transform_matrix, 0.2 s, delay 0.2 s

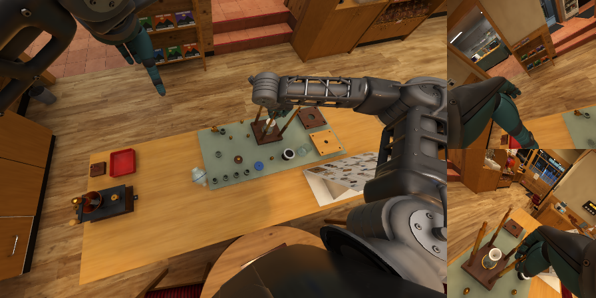R 422 -406 272, 0 0 -100, -19 -98 0, 3, tips 15 37 124, 24 56 126, 6 54 125, -10 42 56. L 531 -39 564, 0 0 -100, -100 0 0, 96, tips 15 12 123, 21 -106 124, 4 -106 125, -13 -107 122. Head -31 67. Camera 210 -30 797, 33 -20 -92, -52 -86 0
right matrix: 0.982 -0.191 0.002 0.422 -0.191 -0.982 -0.001 -0.406 0.002 0.001 -1.000 0.272; gripper: 0.003; thumb: 0.015 0.037 0.124; index: 0.024 0.056 0.126; middle: 0.006 0.054 0.125; ring: -0.010 0.042 0.056
left matrix: 0.001 -1.000 0.000 0.531 -1.000 -0.001 0.001 -0.039 -0.001 0.000 -1.000 0.564; gripper: 0.096; thumb: 0.015 0.012 0.123; index: 0.021 -0.106 0.124; middle: 0.004 -0.106 0.125; ring: -0.013 -0.107 0.122
head: -0.541 1.171

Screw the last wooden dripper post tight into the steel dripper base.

right matrix: 0.913 -0.408 -0.002 0.422 -0.408 -0.913 -0.009 -0.407 0.002 0.009 -1.000 0.273; gripper: 0.000; thumb: 0.017 0.052 0.118; index: 0.021 0.046 0.122; middle: 0.006 0.049 0.123
left matrix: 0.001 -1.000 0.000 0.531 -1.000 -0.001 0.000 -0.039 0.000 0.000 -1.000 0.564
